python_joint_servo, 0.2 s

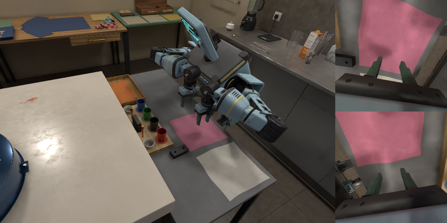R joints 138 -5 -83 99 103 -94 15, 356 109 891, 0 -1 -100, 100 1 0, 51. L joints 142 68 -85 137 109 -99 -19, 357 275 891, -1 0 -100, -100 -1 1, 49. Torso joints 262. Base. Camera 935 844 1604, -40 -65 -65, -88 47 7
right.servo_j([2.410, -0.089, -1.447, 1.730, 1.798, -1.648, 0.258])
right.gripper.move(0.051)
left.servo_j([2.473, 1.189, -1.480, 2.399, 1.904, -1.732, -0.324])
left.gripper.move(0.049)
torso.move(0.262)
base.move(0.000, 0.000, 0.000)

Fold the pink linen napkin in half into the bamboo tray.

right.servo_j([2.411, -0.087, -1.446, 1.734, 1.798, -1.647, 0.260])
left.servo_j([2.474, 1.187, -1.479, 2.401, 1.905, -1.733, -0.320])
base.move(-0.001, 0.024, 0.000)
